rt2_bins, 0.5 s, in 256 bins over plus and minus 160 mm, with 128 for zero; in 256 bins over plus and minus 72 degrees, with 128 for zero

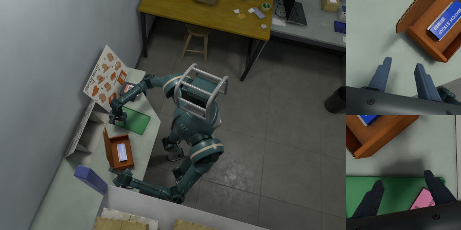R 442 -262 82, 9 18 -98, 87 -49 -1, 69. L 524 110 152, 16 -36 -92, -91 -40 -1, 40. Base. Camera 408 484 1671, -20 -39 -90, -94 35 5

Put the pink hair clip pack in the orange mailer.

0 113 56 115 128 128 65 95 128 128 128 128 128 128 162 128 128 128
